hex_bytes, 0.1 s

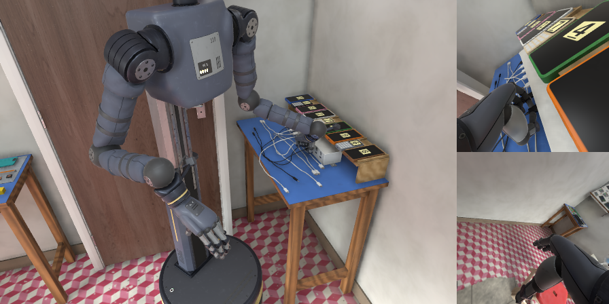R -89 621 547, 0 100 0, 88 0 -48, 96, tips 15 -12 123, 21 106 124, 4 106 125, -13 107 122, -28 104 102. L 334 812 1238, 6 99 10, 26 8 -96, 2, tips 17 -35 105, 19 -59 107, 7 -45 63, -10 -42 56, -22 -42 51. Base. Camera 830, -3 54 84, 100 5 0

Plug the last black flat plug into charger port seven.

8008008008008008000008008008008008008008008008008008008008008008008118018008057FA7C4FFF800800800800800800800800800800800800800800800800800800
